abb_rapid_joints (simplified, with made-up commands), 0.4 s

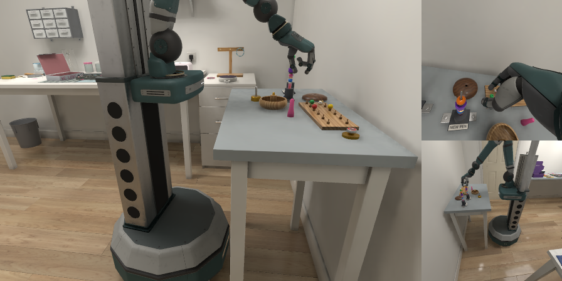R joints -7 6 131 3 32, 528 88 919, 9 33 -94, 95 -31 -2, 13, tips 15 27 124, 15 66 125, 6 43 74. Torso joints 526. Base. Camera 477 -845 1033, -27 88 -39, 96 28 -3
MoveAbsJ [-7.0,5.5,131.1,3.1,31.9], v10, fine, tool0;
g_MoveTo 12.5;
Set_thumb [14.9,27.1,123.9];
Set_index [15.2,66.2,125.0];
Set_middle [5.9,43.0,74.2];
Set_torso [526.0];
Set_base [0.0,0.0,0.0];

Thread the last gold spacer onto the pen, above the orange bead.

MoveAbsJ [-2.5,19.9,121.8,0.6,32.9], v300, fine, tool0;
g_MoveTo 12.6;
Set_index [14.8,66.4,125.4];
Set_middle [5.8,43.1,74.4];
Set_base [0.1,0.0,0.0];
